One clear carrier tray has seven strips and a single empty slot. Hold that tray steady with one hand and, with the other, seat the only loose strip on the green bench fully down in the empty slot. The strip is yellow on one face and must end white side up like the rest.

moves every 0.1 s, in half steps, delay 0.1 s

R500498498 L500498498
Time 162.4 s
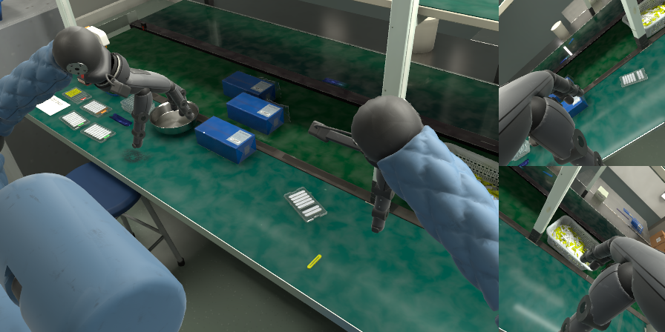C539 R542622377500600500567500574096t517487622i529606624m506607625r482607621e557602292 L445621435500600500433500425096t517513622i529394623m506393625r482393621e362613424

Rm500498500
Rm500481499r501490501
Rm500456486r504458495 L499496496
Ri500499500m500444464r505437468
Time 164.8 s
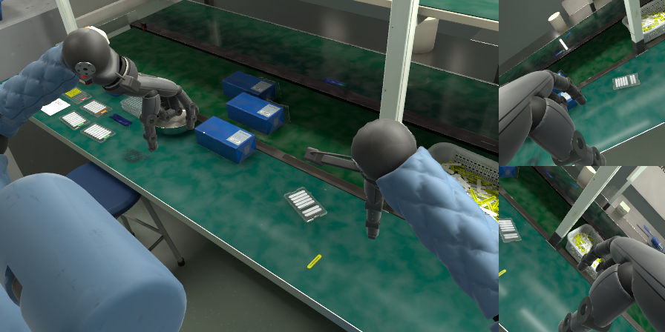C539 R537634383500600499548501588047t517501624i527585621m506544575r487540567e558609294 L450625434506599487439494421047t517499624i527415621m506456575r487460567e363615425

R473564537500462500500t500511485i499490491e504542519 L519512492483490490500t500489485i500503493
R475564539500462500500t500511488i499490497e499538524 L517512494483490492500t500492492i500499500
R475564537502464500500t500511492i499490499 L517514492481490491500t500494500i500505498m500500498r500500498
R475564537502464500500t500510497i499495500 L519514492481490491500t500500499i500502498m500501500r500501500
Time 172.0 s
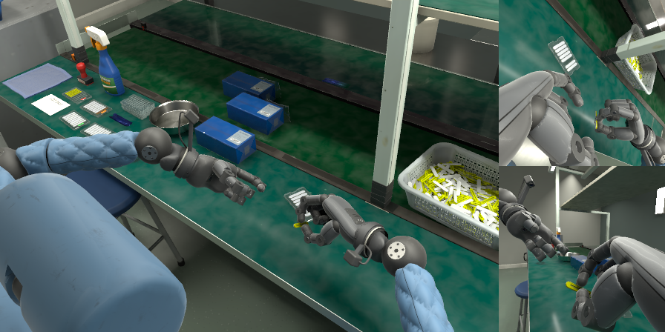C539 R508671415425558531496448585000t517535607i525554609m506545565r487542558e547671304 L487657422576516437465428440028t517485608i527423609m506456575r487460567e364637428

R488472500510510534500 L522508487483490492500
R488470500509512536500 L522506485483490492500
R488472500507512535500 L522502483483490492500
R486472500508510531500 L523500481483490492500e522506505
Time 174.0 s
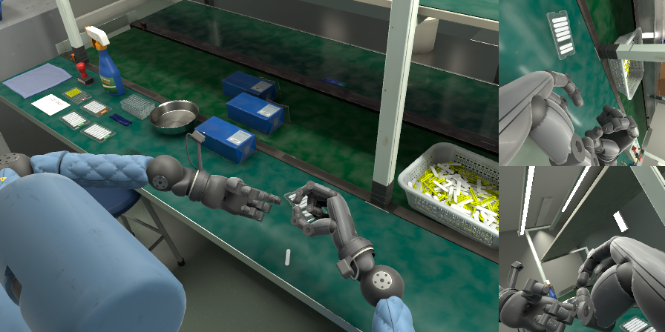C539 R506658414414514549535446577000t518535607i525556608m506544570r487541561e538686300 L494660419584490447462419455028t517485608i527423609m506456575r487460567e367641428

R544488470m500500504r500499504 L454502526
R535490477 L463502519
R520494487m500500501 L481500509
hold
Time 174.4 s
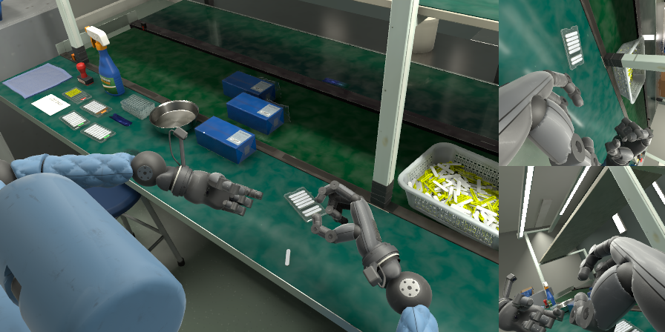C539 R515656409414514549535446577008t518529608i525564609m506544575r487540566e541686295 L485661425584490447462419455028t517485608i527423609m506456575r487460567e359641425

hold
L501496496
R501496496 L503498494502500502500
R505492493 L505506493509502509500
R508490487 L509512491518504519500
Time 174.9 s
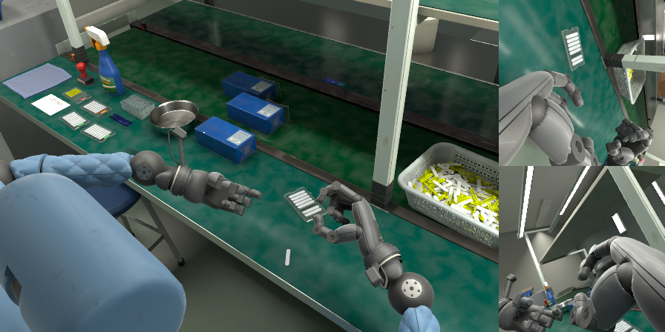C539 R515656409414514549535446577008t517529608i525564609m506544575r487540566e541686295 L485661425584491447462419454028t517485608i527423609m506456575r487460567e358641425

R508488485 L512514489521506523500
R510488485 L512514489523506525500
R510488487 L511514491525506526500
R508488487 L512512489525506526500e540480515
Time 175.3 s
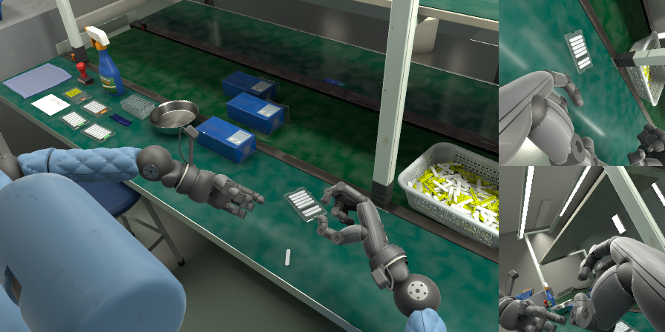C539 R517655407414514549535446577008t517529608i525564609m506544575r487540566e543685292 L487665423582512444473422444028t517485608i527423609m506456575r487460567e363639427

R508486487 L512512489525506526500
R508486487 L513512490525506526500
R508488487e509490493 L513514490523504525500
R508488487 L514514488523504525500
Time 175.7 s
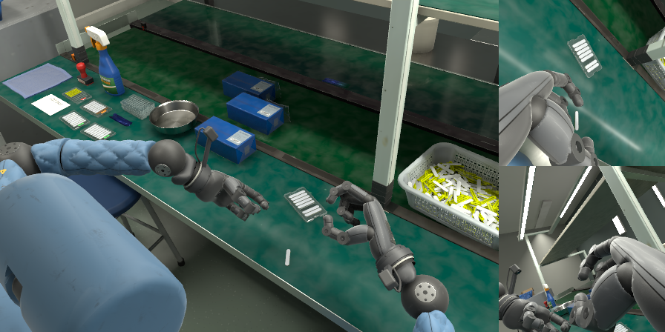C539 R519652404414514549535446577008t517529608i525564609m506544575r487540566e544684291 L490670421574538445485429431028t517485608i527423609m506456575r487460567e372635430

R508486487 L512512487525506526500
R508486487 L512514487525506526500
R508486487 L514514488525506526500
R508488487 L514514488525506526500
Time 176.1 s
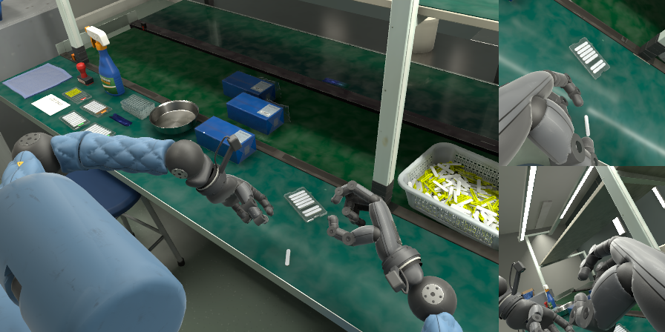C539 R521650402414514549535446577008t517529608i525564609m506544575r487540566e546682288 L492674420562561451495441419028t517485608i527423609m506456575r487460567e383632432

R508488487 L514514488523506525500
R508488487 L513514490523506525500e569480497
R508488487 L512516487525506526500e572478493
R508488487 L512516487525506526500e568478491
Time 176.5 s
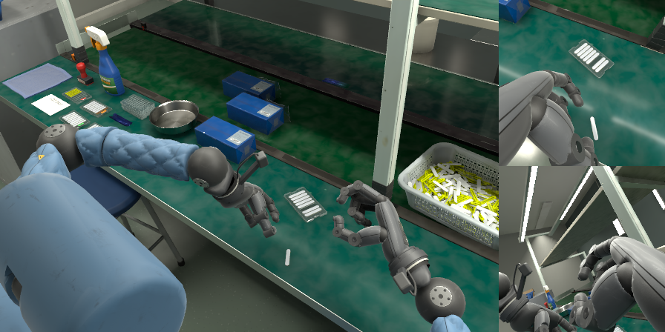C539 R523648400414514549535446577008t517529608i525564609m506544575r487540566e548681286 L495679418546580461501456410028t517485608i527423609m506456575r487460567e396628432

R508486487 L512516487523506525500e570486487
R508488485 L512518489523504525500e569488485
R508490485 L512518489525506526500
R508490487 L512518489525506526500
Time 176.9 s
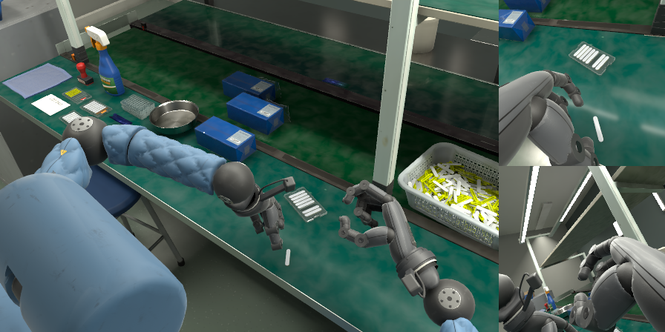C539 R525646397414514549535446576008t517529608i525564609m506544575r487540566e549680284 L497683416528593475504473404028t517485608i527423609m506456575r487460567e411624430

R508492487 L509520491525506526500
R508496487 L507520491523506523500
R506502489 L505520493521504521500
R503506492 L503518494518504519500
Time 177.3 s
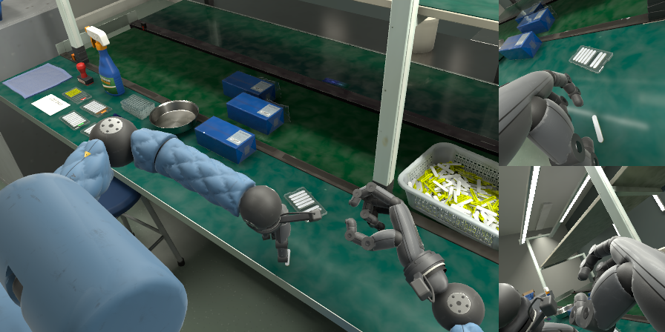C539 R527645394414514549535446577008t517529608i525564609m506544575r487540566e550680282 L499688415509599492503492400028t517485608i527423609m506456575r487460567e425622425

R501504496 L501510496
hold
L498498500500500500500
hold
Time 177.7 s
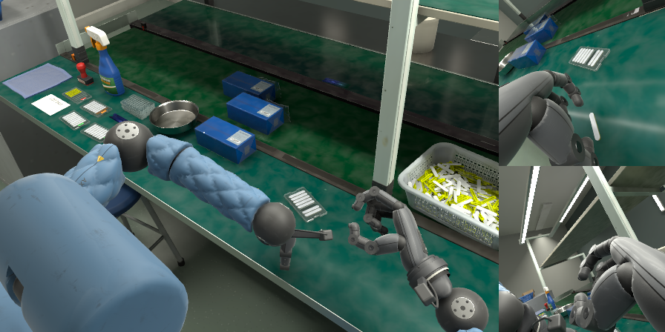C539 R528646393414514549535446576008t517529608i525564609m506544575r487540566e550681281 L499691415500600500501500400028t517485608i527423609m506456575r487460567e431623422

hold
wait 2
R496496499 L496498499
R496496501 L496498501
hold
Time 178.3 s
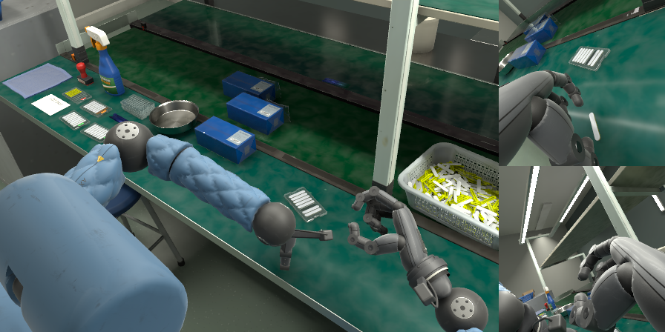C539 R528646394414514549535446577008t517529608i525564609m506544575r487540566e550681281 L499691415500600500501500400028t517485608i527423609m506456575r487460567e431623422

hold
hold
L498506498
L500516500
L500520500
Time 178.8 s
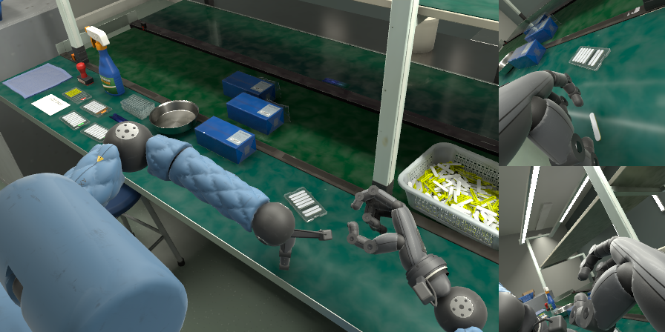C539 R528646394414514549535446577008t517529608i525564609m506544575r487540566e550681281 L499692415500600500501500400028t517485608i527423609m506456575r487460567e431623422

L500520500
L498518500e506508497
L498516500
L498510500
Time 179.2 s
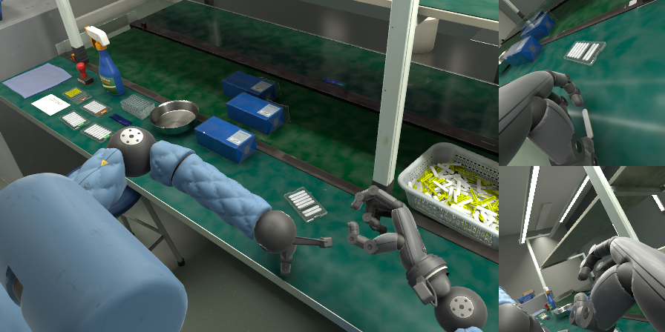C539 R528646394414514549535446577008t517529608i525564609m506544575r487540566e550681281 L499697415500600500501500400028t517485608i527423609m506456575r487460567e432626422

L498506500
hold
hold
Lt500495500i500505500
hold
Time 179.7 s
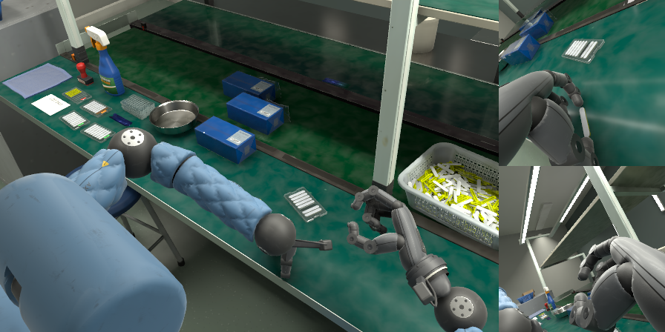C539 R528646394414514549535446577008t517529608i525564609m506544575r487540566e549681281 L499699415500600500501500400028t517485608i527423609m506456575r487460567e432626422

L498500498
L496498497t500499500i500500501
Li500502500m500500499r500500499
Lt500498499i500504499m500500497r500500497
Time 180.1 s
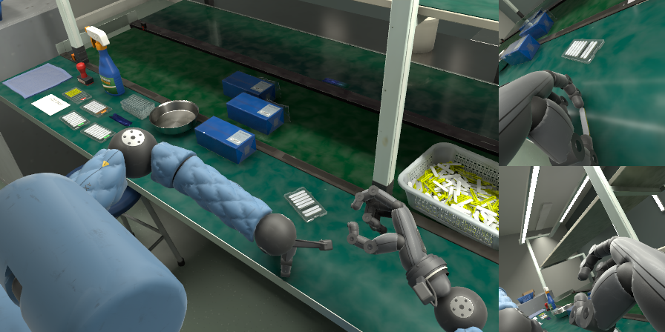C539 R528646394414514549535446577008t517529608i525564609m506544575r487540566e549681281 L499698415500600500501500400024t517481608i526426609m506456575r487460567e432626422

hold
Lt500496499i499504499m500500497r500500497
Lm500500497r500500497
Lm500500497r500500497
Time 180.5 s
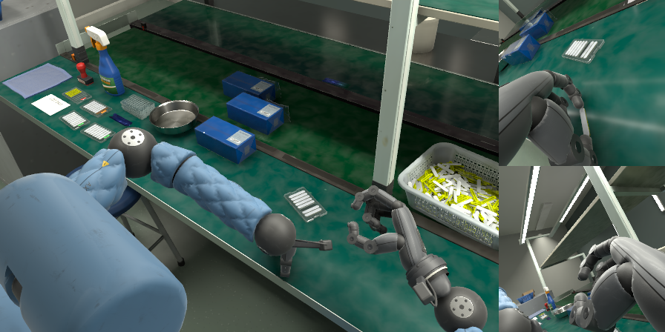C539 R528646394414514549535446576008t517529608i525564609m506544575r487540566e549681281 L499698415500600500501500400023t517481607i526427608m506456572r487460564e432626422

Lm500500497r500500497
L498498500
L498494500m500500497r500499498
L498488500500504500500
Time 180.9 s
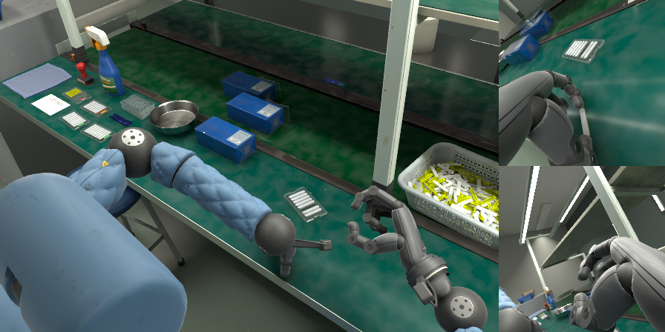C539 R528646394414514549535446577008t517529608i525564609m506544575r487540566e550681281 L499698415500600500501500400023t517481607i526427608m506456568r487460560e432626422

L500480502500512500500
Rt500495500i501505500 L501474506500516500500t501497500m500499498r500499498
Rt500490500i501511500 L505470511500518498500
R499502504497498494500t500486502i501516502 L506470517500520498500
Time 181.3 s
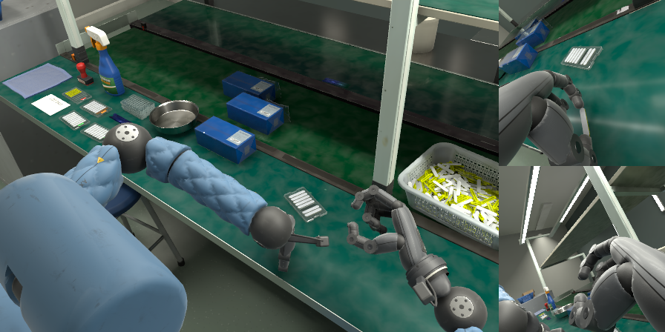C539 R528646394414514549535446576012t517527608i526566609m506544575r487540566e550681281 L500694416500600500492500400023t517481608i526427609m506456565r487458558e430624423

R500508516494496485500t500484509i502517510 L507472521500520500500
R501516524491496475500t499484514i501517515 L509474523500520500500
R501526526488494468500t499481513i501514512 L509478525500520500500
R499532524486494466500t500481507i501514506 L508482527500518500500
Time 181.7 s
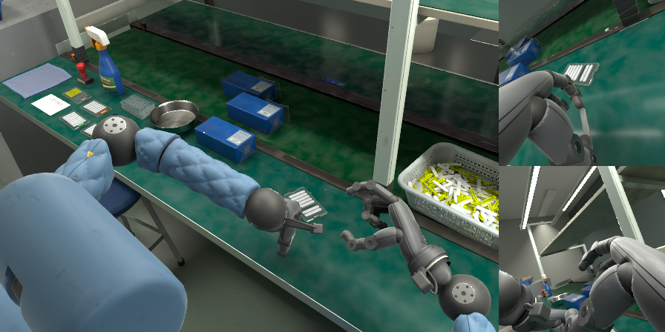C539 R528650398416528545525446580042t517508619i527589622m506544575r487540566e551677285 L502689421500600500477500403024t517481608i526427609m506455565r487458558e425621425

R497534524486494466500t501483501i501511501 L510484530500518500500
R497534524486494466500i501508499e514460532 L510484528500520498500
R497534524486494466500i501506498 L510486530500520498500e487494504
R497534524486494466500t500498499 L512488530500518500500
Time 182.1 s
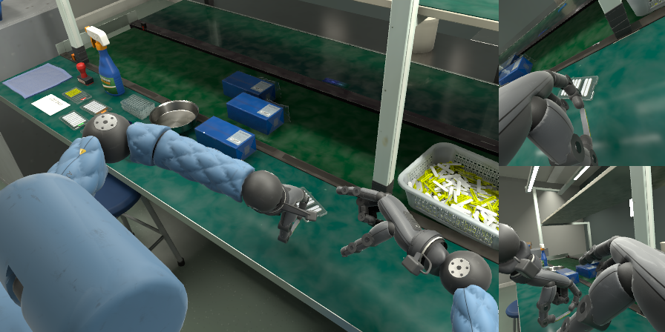C539 R529659403424553537507450586068t517489622i529602625m506544575r487540566e555669291 L504686428500600500463500407024t517481608i526427609m506455565r487458558e421620426

R495532526486494466500 L512490530500518500500
R495534526486494466500i500501500 L510494530500520500500
R493534525486494466500 L510494530500520498500
R492532527486494466500 L512496530500518498500
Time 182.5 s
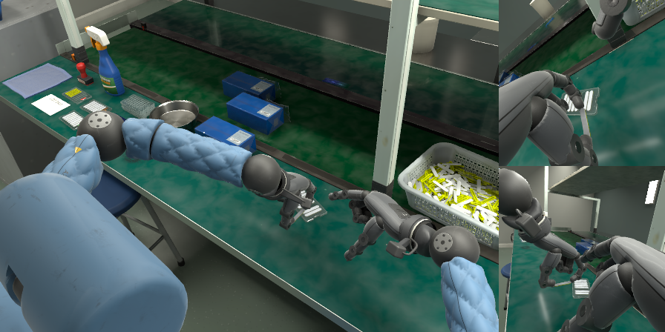C539 R528669409439574527491460591071t517488622i529606623m506544575r487540566e555661299 L507685435500600500449500414024t517481608i526427609m506455565r487458558e418620427

R492532527486494466500 L512498532500518500500
R490532527486494466500 L510502530500520500500
R490532529486494466500 L510504530500520498500
R488532531486492466500 L510506528500520498500
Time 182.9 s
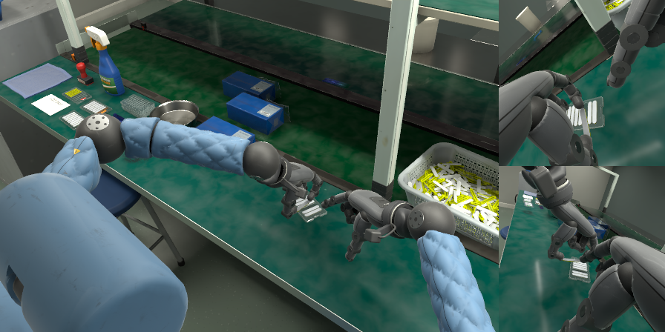C539 R528677415459590516478474594071t517488622i529606624m506544575r487540566e553654308 L510685442500600500437500422024t517481608i526427609m506455565r487458558e416622428

R488532531486492466500 L510510528500518500500
R486530530488494466500 L511516524500518500500
R486528532488494466500 L509522519500520500500
R484526532488494468500 L504524513500520500500e508516499
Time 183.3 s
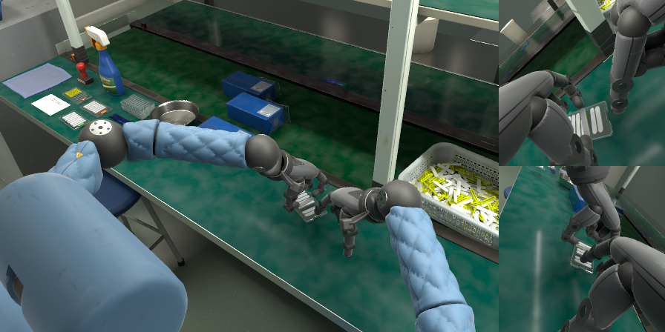C539 R526685422483598504468490594071t517488622i529606624m506544575r487540566e546648320 L513689448500600499426499432024t517481608i526427609m506455565r487458558e416625429

R484520528490494470500 L501524506500518498500
R490510517493496479500 L502516502502514498500
R495502505
R498498498 L500496498500502500500
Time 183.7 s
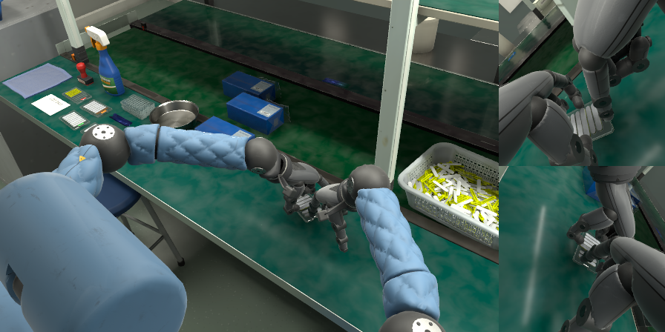C539 R524689427501600497464504593071t517488622i529606624m506544575r487540566e537644330 L513694450500600500419500442024t517481608i526427609m506455565r487458558e416628429

hold
L498498498
hold
hold
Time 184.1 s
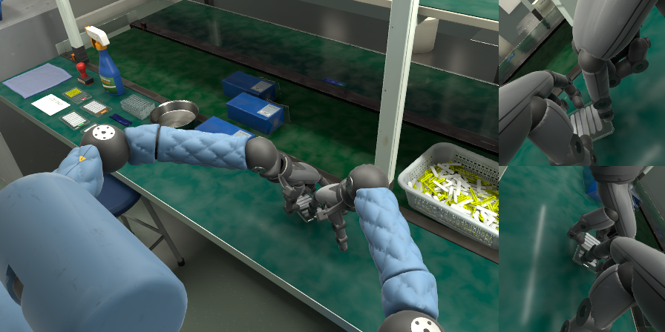C539 R524689427501600497464503593071t517488622i529606624m506544575r487540566e537644330 L513694450500600500419500442024t517481608i526427609m506455565r487458558e416628429

R501496494 L499496496
L499496494
R499498494
hold
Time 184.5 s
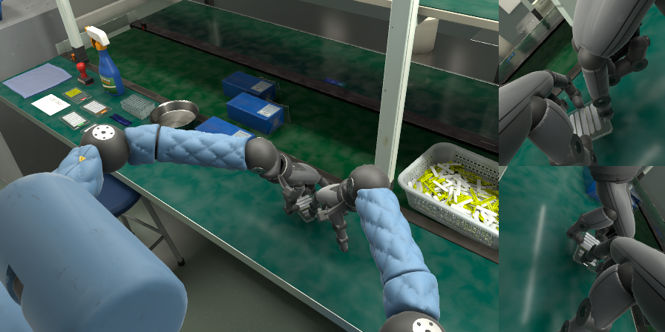C539 R524689427501600497464503593071t517488622i529606624m506544575r487540566e537644330 L513694450500600500419500442024t517481608i526427609m506455565r487458558e416628429

hold
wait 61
R497502504 L501500504502498500500
R495506509 L503504510504498503500
R493510509 L503508510504498503500
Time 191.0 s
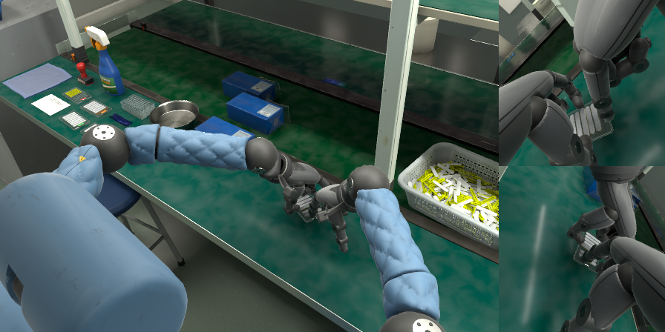C539 R524690427501600497464503593071t517488622i529606624m506544575r487540566e536644330 L514694450500600500419500441024t517481608i526427609m506455565r487458558e417628429

R495512505 L503508506504498503500
R498512502 L501508504504498501500
R498508498 L500506500
L498504498
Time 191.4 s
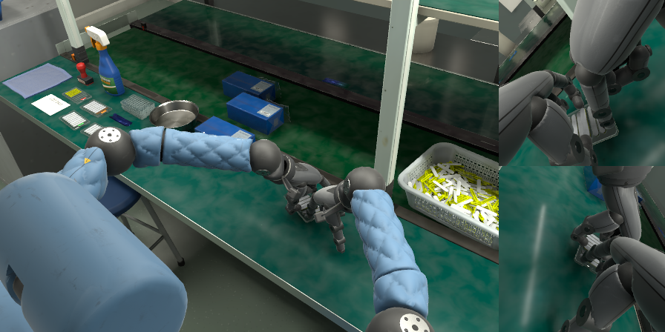C539 R523693429501600497464503593071t517488622i529606624m506544575r487540566e533645332 L514696453498600503420500440024t517481608i526427609m506455565r487458558e419629428

R499498496
L498498498
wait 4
Ri500499500
hold
hold
hold
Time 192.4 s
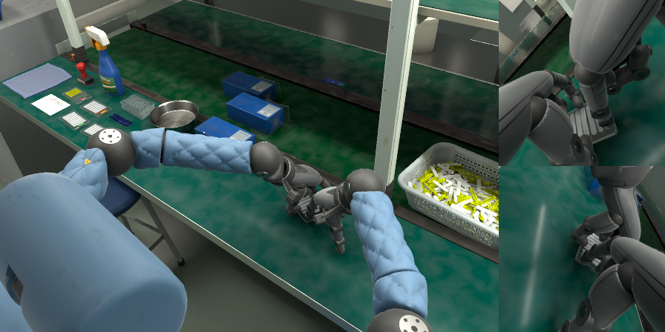C539 R523694429501600497464503593071t517488622i529605623m506544575r487540566e533645332 L514697453499600503420501440024t517481608i526427609m506455565r487458558e419630428

hold
Ri500498500
Ri500496501
Ri500495501
Ri500494502
Ri499493502
Ri499492502
Ri499492502
Ri499493502
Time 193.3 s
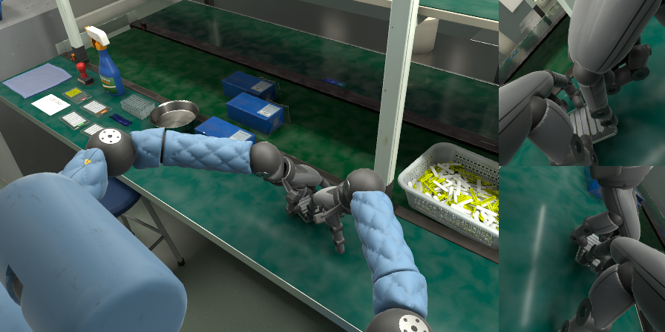C539 R523693430501600497464503593068t517488622i528600625m506544575r487540566e533645332 L514697453499600503420501440024t517481608i526427609m506455565r487458558e419630428

Ri500494501
Ri500494501
hold
hold
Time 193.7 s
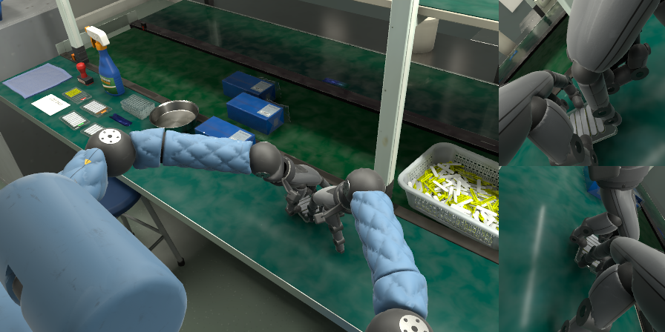C539 R523693430501600498464502593066t517487622i528595626m506544575r487540566e534645332 L514697453499600503420501440024t517481608i526427609m506455565r487458558e419630428

hold
Ri501508499
Ri501512497
Ri501511497
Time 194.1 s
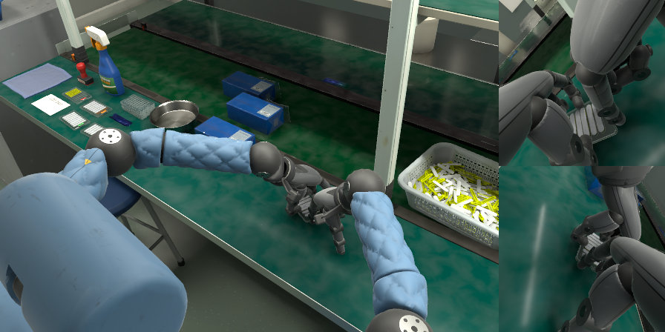C539 R523694429501600497464503593066t517487622i528596626m506544575r487540566e533646332 L514697453499600503420501440024t517481608i526427609m506455565r487458558e419630428

Ri501509497 Lt502496499
Ri501510496
Ri501512496
Ri501512496
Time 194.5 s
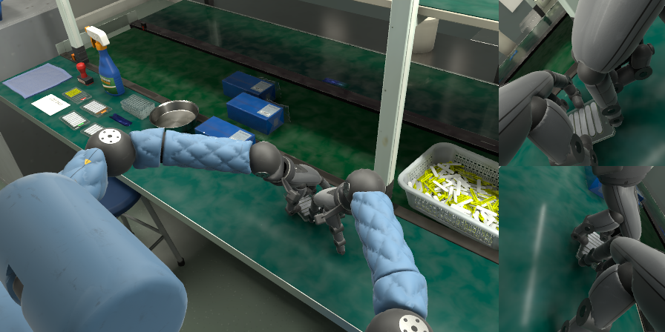C539 R523694429501600497464504593068t517487622i528600625m506544575r487540566e533645332 L514697453499600503420501440024t517481608i526427609m506455565r487458558e419630428

Ri501510496
Ri501504498
Ri500498501
Ri500497501
hold
